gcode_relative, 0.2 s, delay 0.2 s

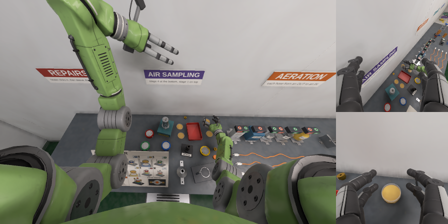R 617 -335 59, 94 16 -31, 17 -99 0, 67, tips 18 -42 147, 18 41 147, -18 41 147, -18 -41 147. L 548 43 666, 51 -64 -57, -78 -63 0, 126, tips 18 74 147, 18 -74 147, -18 -74 147, -18 74 147. Base. Camera 106 1 877, 57 2 -82, 3 -100 0

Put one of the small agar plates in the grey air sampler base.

T1 G91 G1 X2.5 Y2.4 Z-10.5 A0.0 B0.0 C0.0 S67.4
